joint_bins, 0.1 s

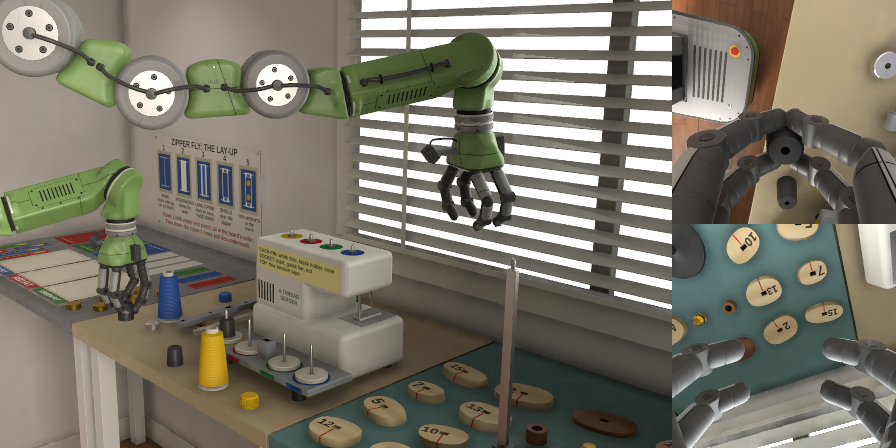R joints 32 63 19 21 143 120 38, 642 -529 332, 10 0 -99, 34 94 4, 54, tips 18 -35 135, 18 35 134, -18 35 135, -18 -35 135. L joints -17 -30 40 92 134 128 -17, 357 113 93, 0 1 -100, 98 19 1, 0, tips 19 7 145, 18 -5 145, -18 -9 145, -18 10 146. Torso joints 835. Base. Camera -379 -1277 606, 67 71 -22, 73 -69 1

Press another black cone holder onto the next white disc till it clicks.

128 128 128 128 128 128 128 108 128 128 128 128 128 128 128 128 128 128 128 128 118 126 126 132 129 127 136 0 128 128 128 128 128 128 128 128 128 128 128 128 128 128 128 128
